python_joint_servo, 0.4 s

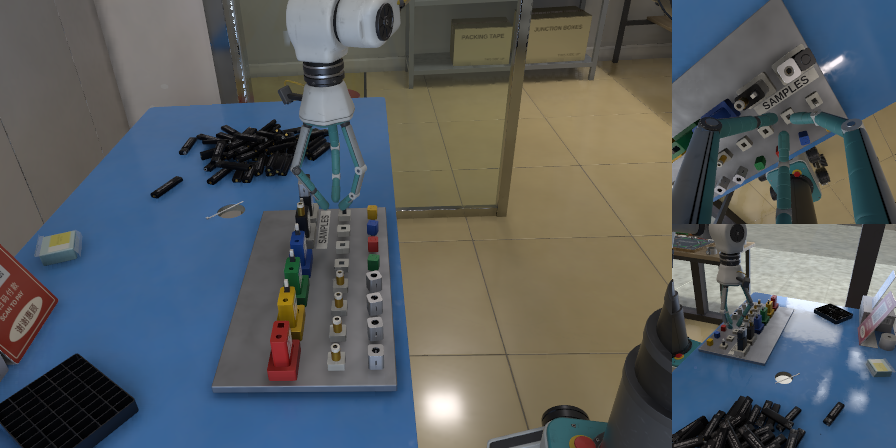R joints 101 52 -103 124 86 -80 -143, 524 -184 81, -1 1 -100, -82 -57 0, 19, tips 0 -16 199, 14 8 199, -14 8 199. Torso joints 247. Base. Camera 338 584 538, 20 -82 -54, -98 -20 -6
arm.servo_j([1.756, 0.905, -1.804, 2.163, 1.494, -1.391, -2.488])
arm.gripper.move(0.019)
arm.move_thumb(0.000, -0.016, 0.199)
arm.move_index(0.014, 0.008, 0.199)
arm.move_middle(-0.014, 0.008, 0.199)
torso.move(0.247)
base.move(0.000, 0.000, 0.000)

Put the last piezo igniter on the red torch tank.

arm.servo_j([1.740, 1.008, -1.841, 2.170, 1.446, -1.367, -2.644])
arm.move_index(0.013, 0.008, 0.199)
